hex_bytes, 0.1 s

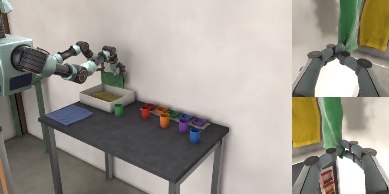R -177 636 1945, 23 81 54, 50 -57 65, 0, tips 0 -4 144, 12 8 148, -12 13 144. L -321 637 2054, 45 81 36, -50 57 -66, 0, tips 0 -6 141, 12 0 145, -12 -16 144. Base. Camera 844, 0 38 92, 100 1 0

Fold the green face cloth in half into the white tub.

7FF81384D77E7F57E5FFF8008008008008008008008008007F17EC84F86D7E3816FFF800800800800800800800800800800800800
